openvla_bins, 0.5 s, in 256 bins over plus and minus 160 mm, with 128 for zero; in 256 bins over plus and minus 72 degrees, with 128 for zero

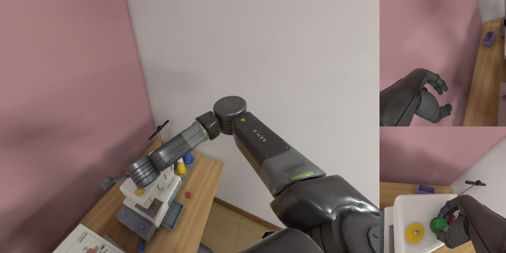R -179 215 542, 0 77 64, -37 -59 72, 19, tips 13 30 123, 23 65 124, 7 64 123, -10 40 63, -21 40 56. L -558 309 251, 0 77 64, 34 61 -72, 28, tips 16 -25 124, 24 -68 125, 7 -68 125, -10 -40 66, -21 -39 59. Base. Camera 780, 0 -77 -64

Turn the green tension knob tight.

128 128 128 128 204 192 10 129 129 128 128 128 128 128 128 128 128 129 124 127 129 126 128 129 128 128 128 128 74 128 128 128 128 128 128 128 128 128 128 128 128 128 128 128 128 128 128
